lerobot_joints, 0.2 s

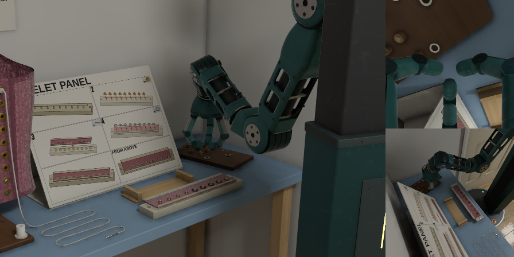R joints -14 18 101 -27 -90 -141, 514 58 806, 0 0 -100, -85 53 1, 19, tips 0 -18 136, 16 9 136, -15 9 136. Torso joints 617. Base. Camera -1028 729 1391, 88 -36 -30, -37 -93 3
{"j1.pos": -14.1, "j2.pos": 18.5, "j3.pos": 101.1, "j4.pos": -27.3, "j5.pos": -89.5, "j6.pos": -141.2, "grip.pos": 13, "thumb_x.pos": 0.0, "thumb_y.pos": -18.1, "thumb_z.pos": 136.4, "index_x.pos": 15.6, "index_y.pos": 9.0, "index_z.pos": 136.1, "middle_x.pos": -15.4, "middle_y.pos": 8.9, "middle_z.pos": 136.2, "t1.pos": 616.9, "forward.pos": 0.0, "left.pos": 0.0, "turn_left.pos": 0.0}

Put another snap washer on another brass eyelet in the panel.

{"j1.pos": -12.9, "j2.pos": 21.1, "j3.pos": 92.4, "j4.pos": -30.7, "j5.pos": -86.6, "j6.pos": -133.4, "grip.pos": 13, "thumb_x.pos": 0.0, "thumb_y.pos": -18.1, "thumb_z.pos": 136.4, "index_x.pos": 15.1, "index_y.pos": 8.7, "index_z.pos": 136.1, "middle_x.pos": -15.0, "middle_y.pos": 8.6, "middle_z.pos": 136.2, "t1.pos": 616.9, "forward.pos": -0.1, "left.pos": -0.1, "turn_left.pos": 0.0}
